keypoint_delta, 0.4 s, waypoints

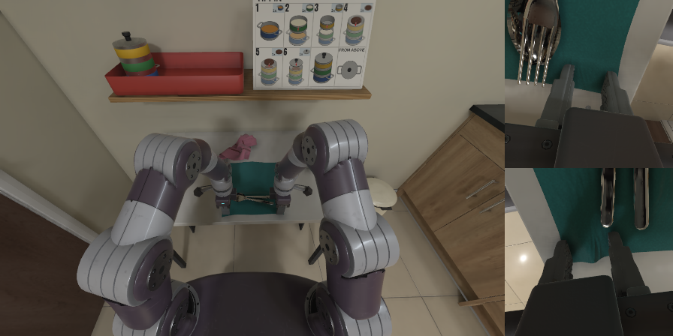R 110 676 396, 0 100 0, 0 0 100, 40. L -105 676 391, -1 100 -1, 0 -1 -100, 32. Base. Head 0 48. Camera 689, 0 74 67, 100 0 0

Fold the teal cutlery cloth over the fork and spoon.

R500502504501501515501500490 L500502505500501508500500493 B500500500
